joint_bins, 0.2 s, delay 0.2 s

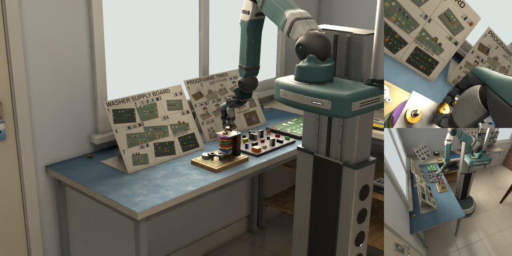R joints 99 55 122 -34 0, 1 -467 916, 0 0 -100, -15 -99 0, 13, tips 16 27 124, 15 64 125, 6 44 69. Torso joints 827. Base. Camera 1511 1176 1625, -60 -74 -31, -78 63 -1

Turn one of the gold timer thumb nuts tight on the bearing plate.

128 128 128 128 128 12 122 133 128 133 123 128 128 128 128 128 128 128 128
